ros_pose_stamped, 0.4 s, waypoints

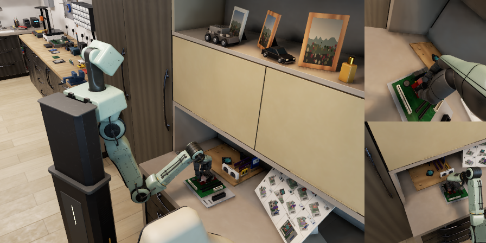R 488 -221 87, 0 0 -100, 100 7 0, 13, tips 19 33 148, 22 76 150, 8 54 84, -13 51 75. Base. Camera -702 -895 1148, 73 49 -47, 56 -83 1
pose: {position: {x: 0.4880, y: -0.2212, z: 0.0873}, orientation: {x: -0.681, y: -0.732, z: 0.001, w: 0.001}}
gripper: {position: 0.0133}
thumb: {thumb_x: 0.0189, thumb_y: 0.0329, thumb_z: 0.1483}
index: {index_x: 0.0220, index_y: 0.0764, index_z: 0.1499}
middle: {middle_x: 0.0084, middle_y: 0.0541, middle_z: 0.0841}
ring: {ring_x: -0.0133, ring_y: 0.0508, ring_z: 0.0753}
base: {forward: 0.0000, left: 0.0000, turn_left: 0.000}

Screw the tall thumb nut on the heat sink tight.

pose: {position: {x: 0.4881, y: -0.2213, z: 0.0875}, orientation: {x: -0.681, y: -0.732, z: 0.001, w: 0.001}}
gripper: {position: 0.0004}
thumb: {thumb_x: 0.0028, thumb_y: 0.0426, thumb_z: 0.1485}
index: {index_x: 0.0375, index_y: 0.0678, index_z: 0.1501}
middle: {middle_x: 0.0084, middle_y: 0.0541, middle_z: 0.0833}
ring: {ring_x: -0.0133, ring_y: 0.0507, ring_z: 0.0754}
